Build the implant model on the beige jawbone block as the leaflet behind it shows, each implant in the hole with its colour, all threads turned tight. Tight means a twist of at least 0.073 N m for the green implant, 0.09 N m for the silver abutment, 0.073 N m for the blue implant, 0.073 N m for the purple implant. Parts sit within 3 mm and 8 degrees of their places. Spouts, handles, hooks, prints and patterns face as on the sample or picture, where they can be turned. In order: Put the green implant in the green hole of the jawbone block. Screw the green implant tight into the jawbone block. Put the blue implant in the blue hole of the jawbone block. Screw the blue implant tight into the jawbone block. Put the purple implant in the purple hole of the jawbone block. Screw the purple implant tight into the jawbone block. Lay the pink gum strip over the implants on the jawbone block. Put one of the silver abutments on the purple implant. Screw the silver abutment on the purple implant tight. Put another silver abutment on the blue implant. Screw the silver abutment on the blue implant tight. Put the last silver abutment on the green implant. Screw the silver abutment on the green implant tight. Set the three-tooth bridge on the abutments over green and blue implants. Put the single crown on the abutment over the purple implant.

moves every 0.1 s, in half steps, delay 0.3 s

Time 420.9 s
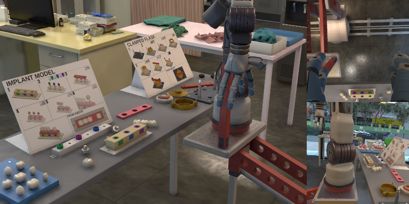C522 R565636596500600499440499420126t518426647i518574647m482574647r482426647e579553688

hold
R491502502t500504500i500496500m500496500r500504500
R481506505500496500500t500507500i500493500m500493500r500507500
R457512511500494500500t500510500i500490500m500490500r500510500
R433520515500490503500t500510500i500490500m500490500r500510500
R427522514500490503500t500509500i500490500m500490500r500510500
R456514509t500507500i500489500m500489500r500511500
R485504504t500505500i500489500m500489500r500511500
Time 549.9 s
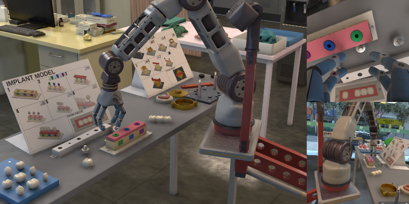C522 R453688657490599507424497435047t519469646i518531646m482531646r482469646e531568676

R499518498
hold
R500502500
hold
hold
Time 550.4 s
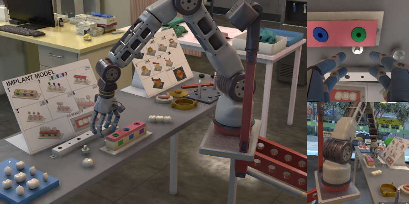C522 R450694656489599508442500419047t519469646i518531646m482531646r482469646e526571674

R500504500t500501500i500499500m500499500r500501500
R502510499m500500501
R503518500500498500500t500505500i500492499m500492499r500508499
R503524500t500500501i500499500m500499500r500501500
R501528502t500502500i500498500m500498500r500502500
R500528500t500506498i500492498m500491498r500509498
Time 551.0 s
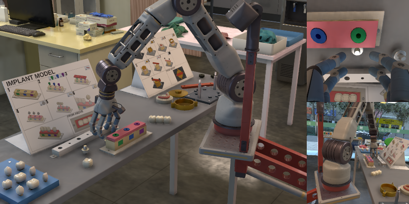C522 R450695656489599508441500419046t519469646i518531646m482531647r482469646e526571674

R500522500t500502500i500499500m500499500r500501500
R500514500t500503501i500497501m500497501r500503501
Rt500504501i500497501m500497501r500503501
R500502500t500509501i500492501m500492501r500508501
Rt500505500i500495500m500495500r500505500
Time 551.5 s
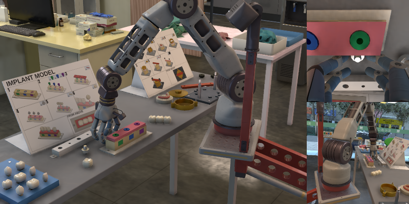C522 R451702656489599508442500418034t519474646i518524645m482524646r482476646e523574673

Rt500501500i500499500m500495500r500505500
Rt500506498i500492498m500493498r500506498
R500500500t500514495i500481493m500483493r500517493
R500492500t500522491i500471487m500474487r500525487
R500478500t500522490i500469485m500478488r500523488
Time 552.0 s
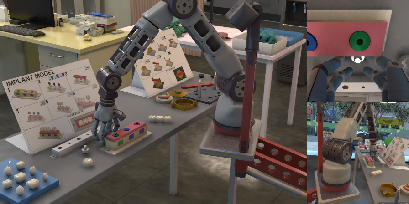C522 R451702656489599508442500418027t519479647i518522647m482518647r482482647e522574673

R500458500t500522490i500468485m500484492r500516492
R500442500500498500500
R504436502500488500500
R509442505500474497500
R519458511501450494500
